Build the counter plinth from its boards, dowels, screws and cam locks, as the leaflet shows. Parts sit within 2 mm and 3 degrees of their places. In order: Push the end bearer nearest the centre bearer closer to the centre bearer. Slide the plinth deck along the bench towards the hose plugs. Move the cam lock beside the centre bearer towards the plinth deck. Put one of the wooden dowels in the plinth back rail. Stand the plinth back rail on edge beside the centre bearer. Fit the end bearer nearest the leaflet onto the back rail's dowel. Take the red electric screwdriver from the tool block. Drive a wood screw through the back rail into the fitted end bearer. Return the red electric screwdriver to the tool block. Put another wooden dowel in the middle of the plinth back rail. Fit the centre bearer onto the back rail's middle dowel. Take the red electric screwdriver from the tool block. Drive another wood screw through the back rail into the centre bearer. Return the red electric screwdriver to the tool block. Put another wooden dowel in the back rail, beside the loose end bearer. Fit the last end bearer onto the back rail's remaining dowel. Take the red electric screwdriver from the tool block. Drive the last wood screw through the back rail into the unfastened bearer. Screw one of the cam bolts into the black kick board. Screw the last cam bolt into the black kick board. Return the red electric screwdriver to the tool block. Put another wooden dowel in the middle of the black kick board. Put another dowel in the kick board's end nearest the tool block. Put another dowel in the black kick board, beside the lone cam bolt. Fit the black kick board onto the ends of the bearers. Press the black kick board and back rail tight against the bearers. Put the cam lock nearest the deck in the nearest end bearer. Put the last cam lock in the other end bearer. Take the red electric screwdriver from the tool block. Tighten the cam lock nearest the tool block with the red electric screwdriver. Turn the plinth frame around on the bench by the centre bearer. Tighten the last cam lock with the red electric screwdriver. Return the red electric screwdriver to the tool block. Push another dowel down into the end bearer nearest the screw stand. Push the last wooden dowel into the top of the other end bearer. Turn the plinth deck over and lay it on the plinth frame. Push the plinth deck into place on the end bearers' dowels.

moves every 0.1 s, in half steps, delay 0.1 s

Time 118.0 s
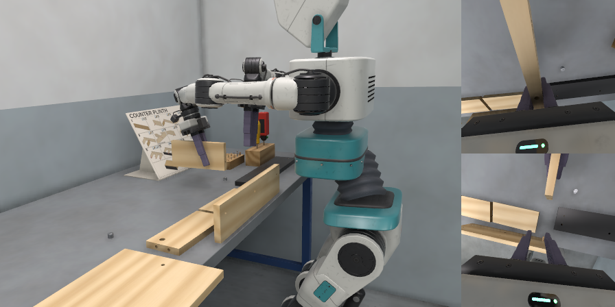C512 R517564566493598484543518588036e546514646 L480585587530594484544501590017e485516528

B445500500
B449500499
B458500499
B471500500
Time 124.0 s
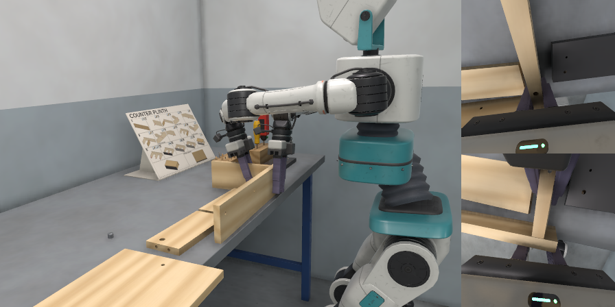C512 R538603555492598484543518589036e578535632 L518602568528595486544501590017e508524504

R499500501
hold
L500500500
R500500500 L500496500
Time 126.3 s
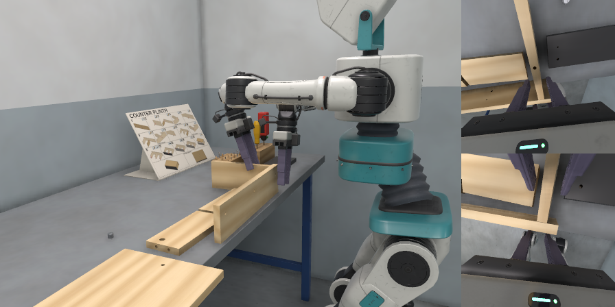C512 R542593554492598484543518588036e578531633 L518582568529594485545501589043e507515504

R500416500 L500456500e503468500
R500416500500500500530 L500486500e501490499
R499410499
R499410499
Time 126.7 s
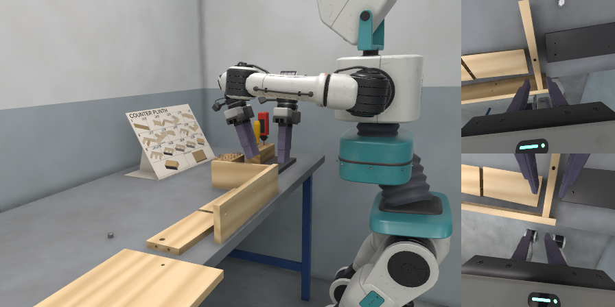C512 R542574554492598484543518588036e576521633 L518574568529594485545501589043e508509503

R501446499
R500484500
R500500500
hold
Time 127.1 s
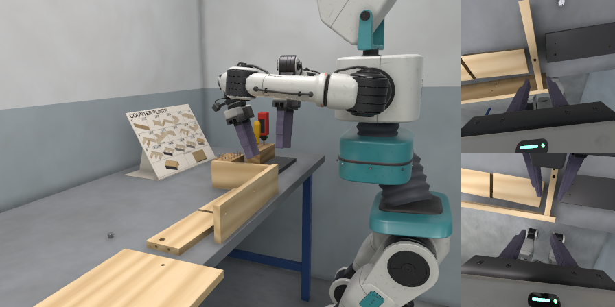C512 R542564553492598484543518588066e575515632 L518574568529594485545501589043e508509503

hold
hold
B504500500
B516500500
B531500500
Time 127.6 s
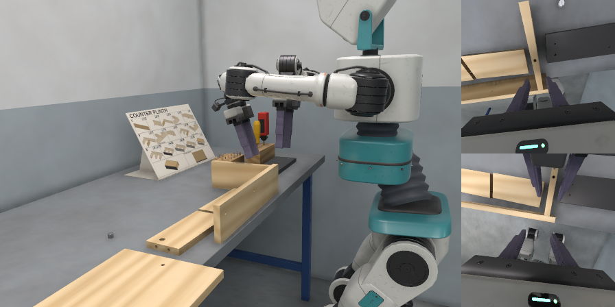C512 R541564554492598484543518588066e574515632 L517574568529594485545501589043e507509504

B545500500
B552500500
B552500500
B545500500
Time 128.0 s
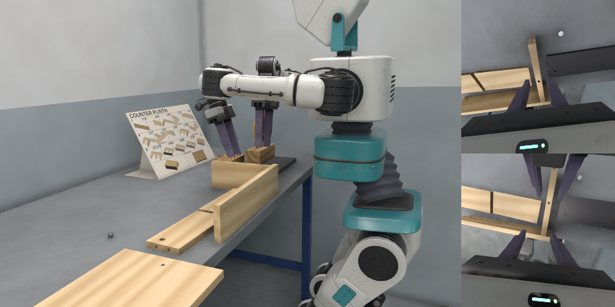C512 R520564564492598484543518588066e553515642 L496574578529594485545501589043e486509514

B533500501
B517500501
hold
hold
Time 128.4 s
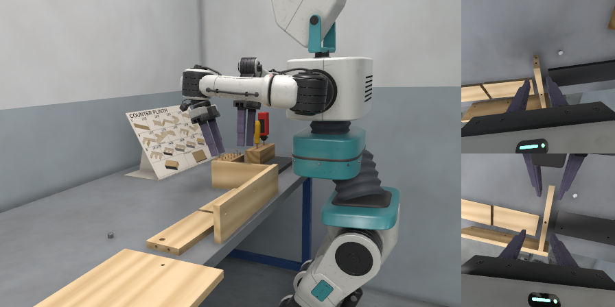C512 R511564568492598484543518588066e544515647 L488574582530594484545501589043e478509518

hold
hold
hold
hold
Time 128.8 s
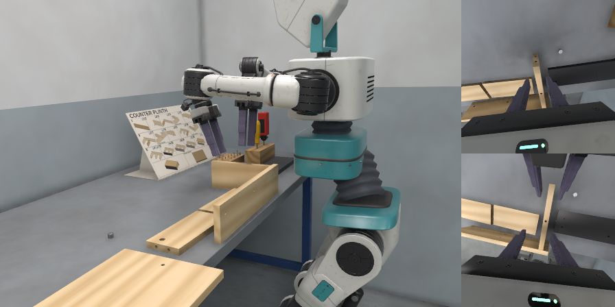C512 R512564568492598484543518588066e545515646 L489574582529594485545501589043e478509518

R504458521501500499500
R508420545503500497500
R514414562504500499500
R517430576504500499500e549456536
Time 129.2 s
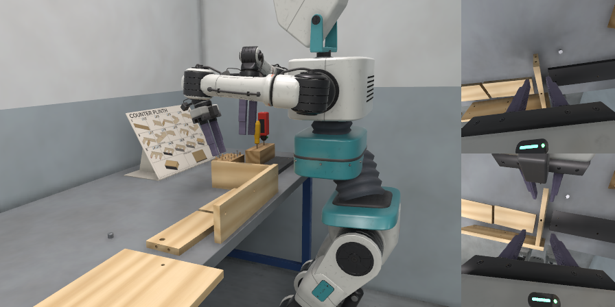C512 R514551576493599486543516589066e549508650 L489574582529594485545501589043e478509518

R519456591506502497500e566464547
R521480600e575488550
R522494608504500496500e582496548
R522500608504500496500e586490541
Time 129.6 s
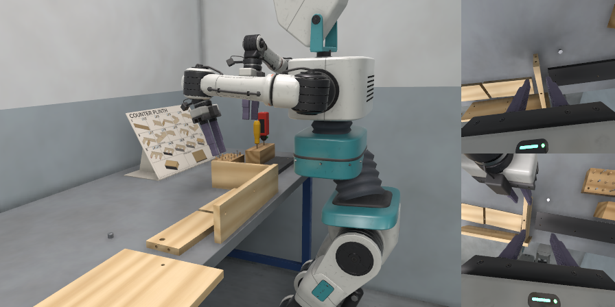C512 R518545598494599489544513589066e566504661 L489574582529594485545501589043e478509518

R522500608
R522500608504500499500
R522500608506500497500
R521500606507502496500e569494516
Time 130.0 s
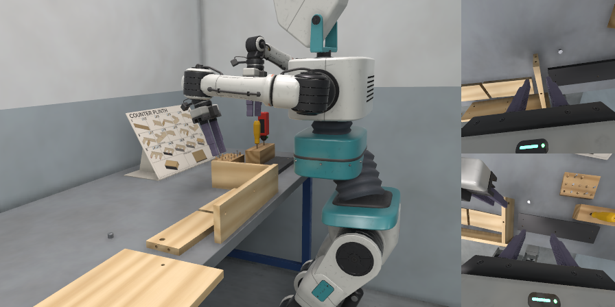C512 R522545619496599490544511589066e579505667 L489574582529594485545501589043e478509518

R521500606e564492510
R522500608506500497500e557504509
R522502608506500497500
R521500606
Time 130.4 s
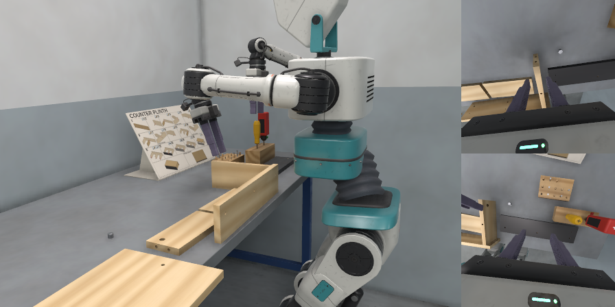C512 R527545643498600493545507589066e593505669 L489574582529594485545501589043e478509518

R521500606506500497500
R521500609
R521500609507502499500
R522500608507502499500
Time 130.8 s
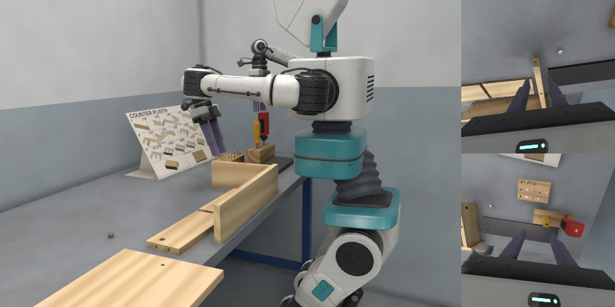C512 R532545666499600496545504589066e600507670 L488574582529594485545501589043e478509518

R521500606506500497500
R518500600506500497500
R511500562
hold
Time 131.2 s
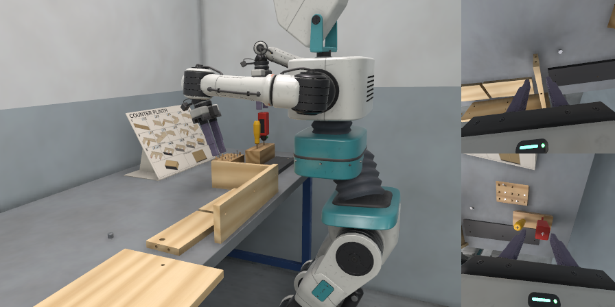C512 R536545689501600498546501589066e602508670 L488574582529594485545501589043e478509518

hold
R497498500
hold
R500506500
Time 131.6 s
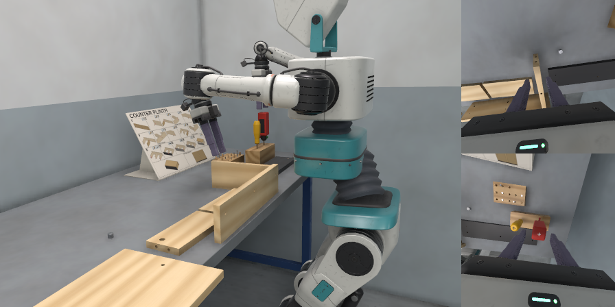C512 R536545689501600500546500589066e602508670 L488574582529594485545501589043e478509518

R500532500
R501560501500500503500
R503574503e528518500
R503574503e527514499
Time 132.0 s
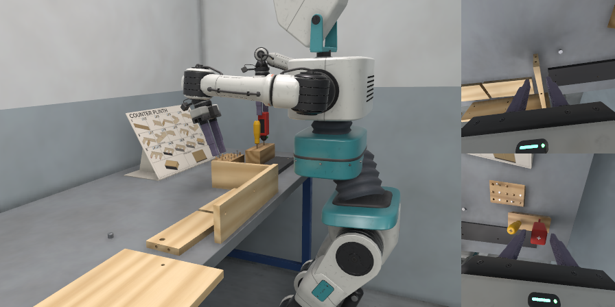C512 R536554689500600500546500589066e604510670 L488574582529594485545501589043e478509518

R500574500
R500574500
R500568500
R500562500
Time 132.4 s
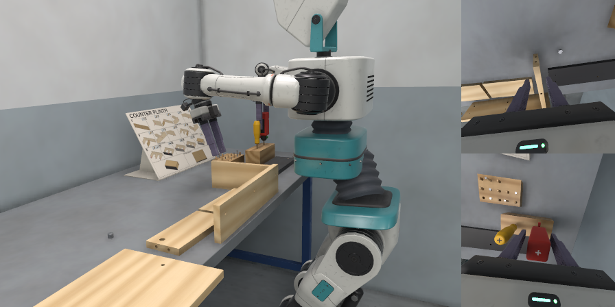C512 R536572690500600500546500589066e608515670 L489574582529594485545501589043e478509518

R500550500
R500534500
R500516500
hold
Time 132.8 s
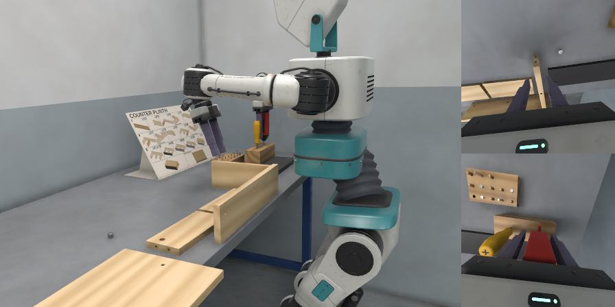C512 R537580690500600500546500589066e609516670 L489574582529594485545501589043e478509518

R500500500
R500500500500500500460
R500500500500500500460
R500500500500500500460
hold
R500500500500500500460
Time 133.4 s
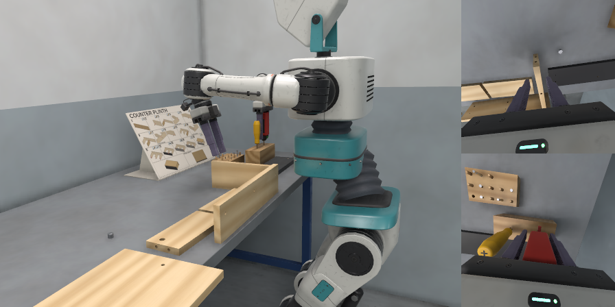C512 R537580690500600500546500589042e609516670 L488574582529594485545501589043e478509518

R500500500500500500490
R500500500500500500490
R500500500500500500490
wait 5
R500472500
R500446500
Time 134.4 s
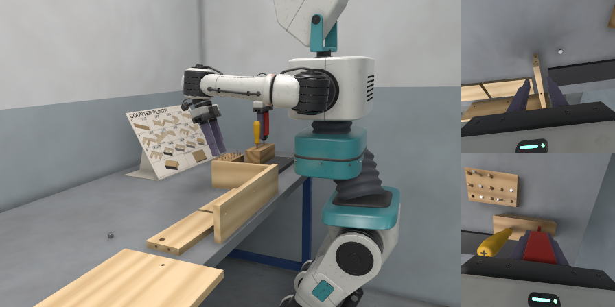C512 R537580690500600500546500589042e609516670 L489574582529594485545501589043e478509518

R499434499
R499432499
R500432500
R497430497
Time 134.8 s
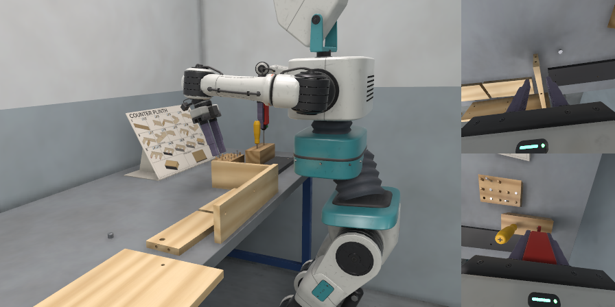C512 R537565690499600500546500589042e608514670 L488574582529594485545501589043e478509518

R484422487
R472414477e462466498
R465410470
R461406466e445450493
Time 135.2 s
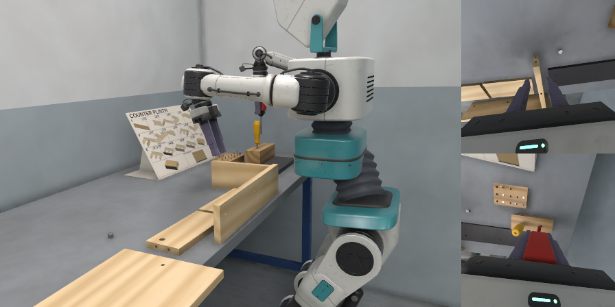C512 R532548686500600500546500589042e602509670 L488574582529594484545501589043e478509518

R459408464500498500500e451438487
R458410463e456424479
R451418459e451428473
R444436455e448438470
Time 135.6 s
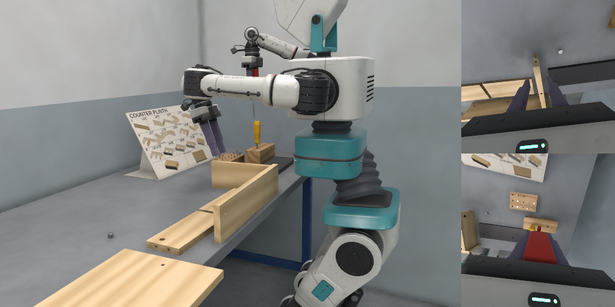C512 R523528678500600500545500589042e591496667 L489574582529594484545501589043e478509518

R439490450e459466479
R442542450e469498491
R451576459e476520501
R458588466499498501500e483530506
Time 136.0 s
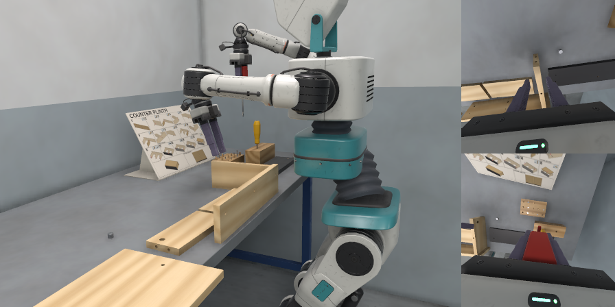C512 R511530667500600500545500589042e582488663 L488574582529594484545501589043e478509518

R461592466e483530506
R461592466
R461590466
R463584469
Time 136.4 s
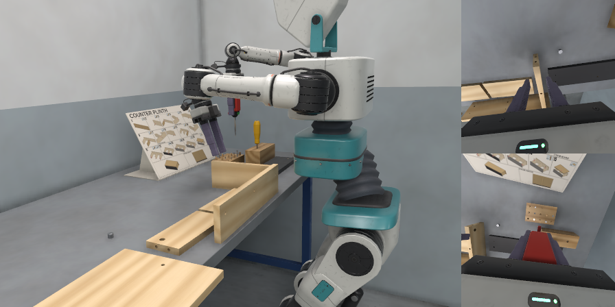C512 R502550660500600500544500590042e577494663 L488574582529594485545501589043e478509518

R479550482
R494514494
hold
hold
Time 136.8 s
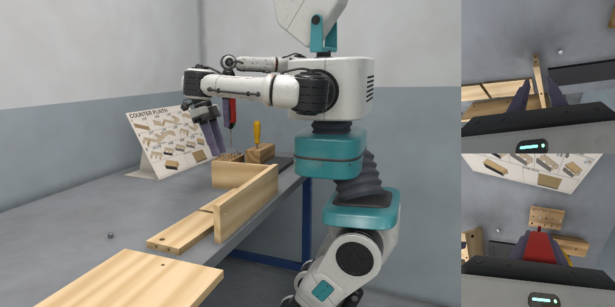C512 R498560657499600500544501590042e573499663 L488574582529594485545501589043e478509518

hold
hold
hold
R501496499
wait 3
R499516501
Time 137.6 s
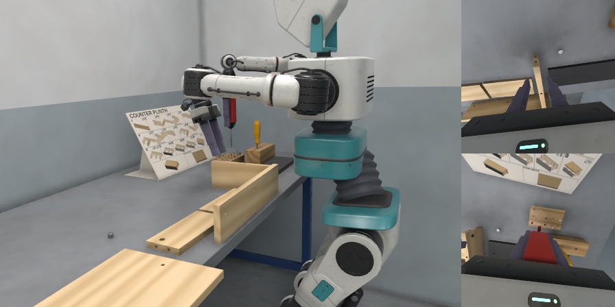C512 R498559657499600500544501590042e573499663 L488574582529594485545501589043e478509518

R497534503501500499500
R497540503
R499534501
R500524500
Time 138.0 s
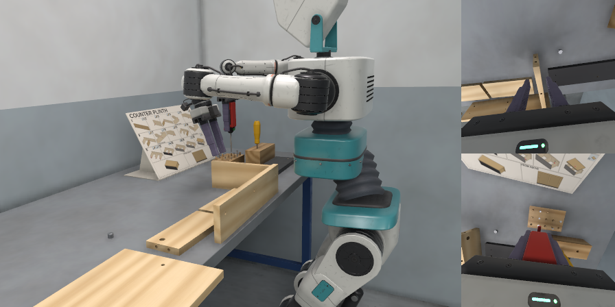C512 R497566657500600500544500590042e572501664 L488574582529594485545501589043e478509518

R500512500
R500504500
hold
hold
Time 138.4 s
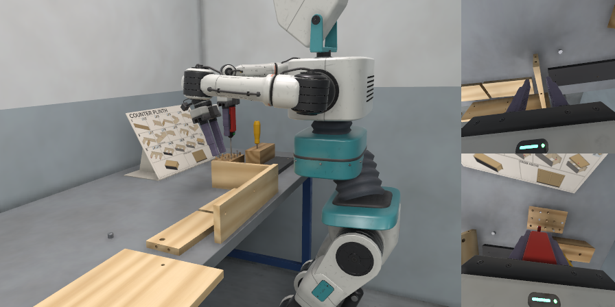C512 R498570657500600500544500590042e572503664 L488574582529594485545501589043e478509518

R500500500
R500504500
R500504500
R500504500
R500506500
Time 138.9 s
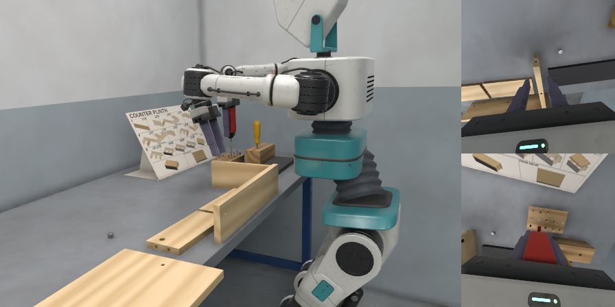C512 R498570657500600500544500590042e572503664 L488574582529594485545501589043e478509518

R500504500
R500506500
R500504500
R500494500
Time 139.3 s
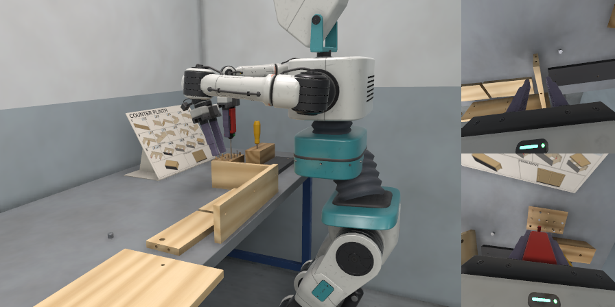C512 R497571657500600500544500590042e572503664 L489574582529594485545501589043e478509518

R500482500
R500472500
R500468500
R500470500
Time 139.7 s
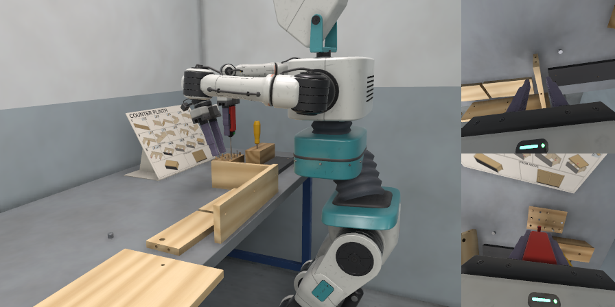C512 R498567657500600500544500590042e572502664 L489574582529594485545501589043e478509518

R500470500
R496468501
R493462501
R489458503
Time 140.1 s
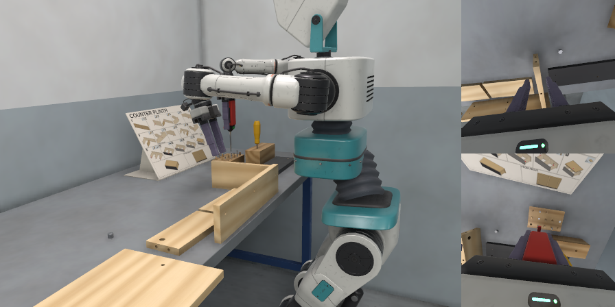C512 R497562658500600500544500590042e572500663 L488574582529594485545501589043e478509518

R486460506e484478487
R491474506
hold
hold
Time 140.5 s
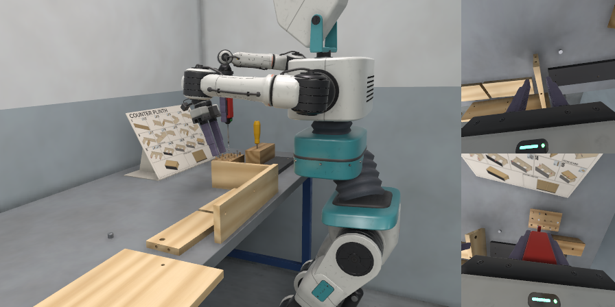C512 R495554658500600500544500590042e569496661 L488574582529594485545501589043e478509518

R500498500
R499494499 L494500503501500501500
R500474500 L467502515507500513500
R500450500 L438504531511500526500
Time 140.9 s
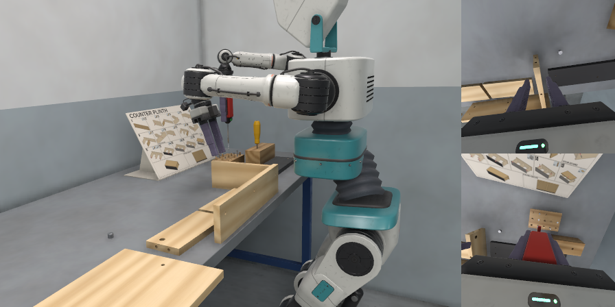C512 R495552659500600500544500590042e569496661 L485574583525596487545501589043e478509518

R500440500 L425502538515500530500
R500446500 L423502539517500531500
R501466499 L421502539517498531500
L422502541514500531500
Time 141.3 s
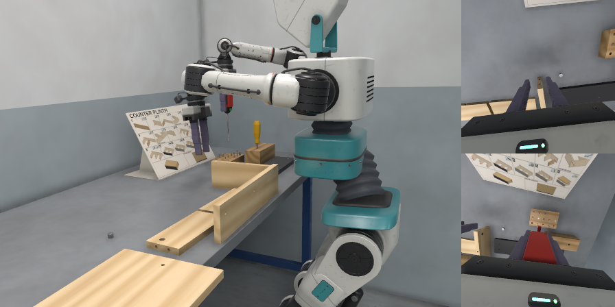C512 R495542659500600500544500590042e568492659 L468575592503600498544501590043e479506519

L423500539514500531500
R500500500 L423498539517500531500
L422498538517500531500
L422498538517498531500
